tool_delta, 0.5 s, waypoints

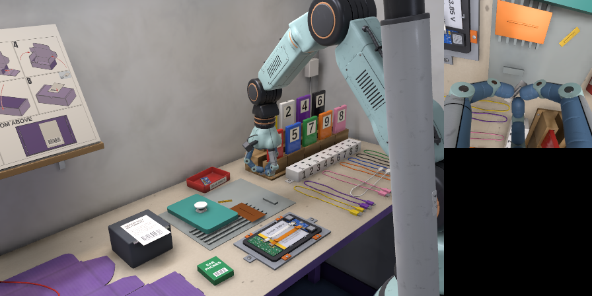R 103 525 1101, 0 100 1, -38 -1 93, 10, tips 0 -15 132, 9 6 131, -11 7 132. Base. Camera 1426, -2 37 93, 100 5 0

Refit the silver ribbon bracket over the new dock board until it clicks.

R493392504501500590498t500503498i500499500m500497499
